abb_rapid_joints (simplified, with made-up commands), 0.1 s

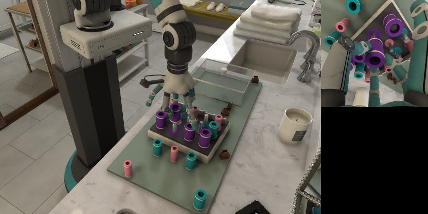R joints 3 27 114 0 39 -101, 541 -26 152, 0 0 -100, -13 99 0, 28, tips 0 -22 145, 89 -29 145, 14 18 146, -13 18 146, -95 -31 143. Torso joints 771. Base. Camera 970 -501 672, -57 54 -62, 69 73 0
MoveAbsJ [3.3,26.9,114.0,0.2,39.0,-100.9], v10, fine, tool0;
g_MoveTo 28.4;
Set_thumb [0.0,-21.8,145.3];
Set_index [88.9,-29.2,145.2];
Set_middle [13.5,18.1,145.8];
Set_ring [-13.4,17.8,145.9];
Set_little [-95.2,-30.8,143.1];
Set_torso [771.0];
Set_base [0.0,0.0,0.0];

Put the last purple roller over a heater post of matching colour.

MoveAbsJ [3.2,27.4,113.9,0.1,38.6,-100.8], v20, fine, tool0;
g_MoveTo 13.9;
Set_thumb [0.0,-8.3,137.8];
Set_index [88.7,-29.2,145.3];
Set_middle [5.1,8.0,139.7];
Set_ring [-5.1,6.8,139.9];
Set_little [-99.5,-32.2,139.9];
